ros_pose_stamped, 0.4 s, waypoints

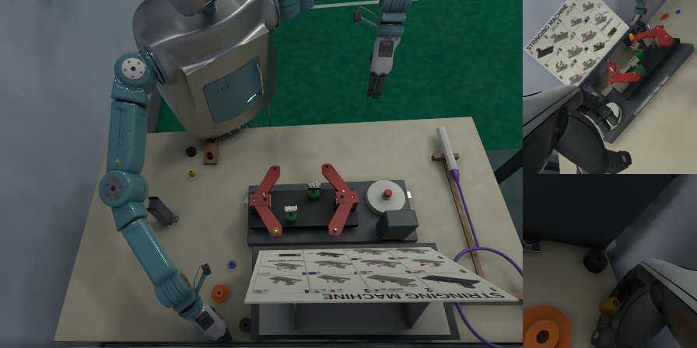R 666 -420 -4, 0 0 -100, 100 10 0, 9, tips 17 29 106, 18 64 108, 6 44 74. L 427 300 264, 0 0 -100, -73 69 0, 40, tips 15 -19 124, 24 -74 125, 6 -74 125. Base. Camera 816 -279 972, -43 20 -88, 56 82 -9
right_pose: {position: {x: 0.6656, y: -0.4203, z: -0.0037}, orientation: {x: 0.672, y: 0.741, z: -0.001, w: 0.001}}
right_gripper: {position: 0.0095}
right_thumb: {thumb_x: 0.0172, thumb_y: 0.0291, thumb_z: 0.1065}
right_index: {index_x: 0.0176, index_y: 0.0636, index_z: 0.1078}
right_middle: {middle_x: 0.0064, middle_y: 0.0437, middle_z: 0.0741}
left_pose: {position: {x: 0.4269, y: 0.3000, z: 0.2642}, orientation: {x: -0.396, y: 0.918, z: -0.001, w: 0.001}}
left_gripper: {position: 0.0400}
left_thumb: {thumb_x: 0.0153, thumb_y: -0.0191, thumb_z: 0.1241}
left_index: {index_x: 0.0237, index_y: -0.0739, index_z: 0.1255}
left_middle: {middle_x: 0.0065, middle_y: -0.0744, middle_z: 0.1254}
base: {forward: 0.0000, left: 0.0000, turn_left: 0.000}

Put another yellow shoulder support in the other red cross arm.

right_pose: {position: {x: 0.6655, y: -0.4204, z: -0.0038}, orientation: {x: 0.672, y: 0.740, z: -0.002, w: 0.001}}
right_gripper: {position: 0.0022}
right_thumb: {thumb_x: 0.0182, thumb_y: 0.0340, thumb_z: 0.1045}
right_index: {index_x: 0.0186, index_y: 0.0590, index_z: 0.1057}
right_middle: {middle_x: 0.0064, middle_y: 0.0437, middle_z: 0.0711}
left_pose: {position: {x: 0.4269, y: 0.2999, z: 0.2642}, orientation: {x: -0.396, y: 0.918, z: -0.001, w: 0.001}}
left_gripper: {position: 0.0403}
left_thumb: {thumb_x: 0.0154, thumb_y: -0.0189, thumb_z: 0.1241}
left_index: {index_x: 0.0237, index_y: -0.0742, index_z: 0.1253}
left_middle: {middle_x: 0.0065, middle_y: -0.0742, middle_z: 0.1256}
base: {forward: -0.0002, left: 0.0000, turn_left: 0.000}
